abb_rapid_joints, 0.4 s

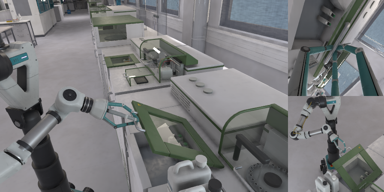R joints 45 40 -70 133 9 -65 56, 579 31 1146, 74 46 -49, 42 26 87, 3, tips 0 -14 198, 4 -3 198, -2 -4 198. Torso joints 503. Base. Camera 839 -619 1628, -29 84 -47, 95 30 -4
MoveAbsJ [44.9,40.2,-70.2,133.3,9.0,-65.5,56.3], vmax, fine, tool0;
g_MoveTo 2.8;
Set_thumb [0.0,-14.4,198.1];
Set_index [4.1,-2.6,197.5];
Set_middle [-2.1,-3.5,198.3];
Set_torso [503.1];
Set_base [0.0,0.0,0.0];

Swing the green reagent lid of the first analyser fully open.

MoveAbsJ [63.4,30.9,-66.2,125.6,31.6,-75.8,52.6], vmax, fine, tool0;
g_MoveTo 57.9;
Set_thumb [0.0,19.7,183.0];
Set_index [-35.8,-20.3,172.6];
Set_middle [39.3,-22.8,170.5];
Set_base [-0.1,-0.2,0.0];
